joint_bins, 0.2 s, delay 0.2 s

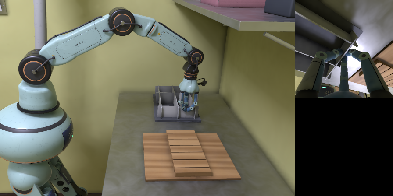R joints -9 51 65 -1 61 101, 613 101 62, -4 -1 -100, -3 -100 1, 3, tips 0 -12 146, 7 5 146, -6 5 146. Torso joints 302. Base. Camera 369 -1043 596, 5 92 -39, 100 -4 2

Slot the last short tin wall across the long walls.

128 128 128 128 128 128 47 128 129 129 129 128 129 127 129 129 128 128 128 128
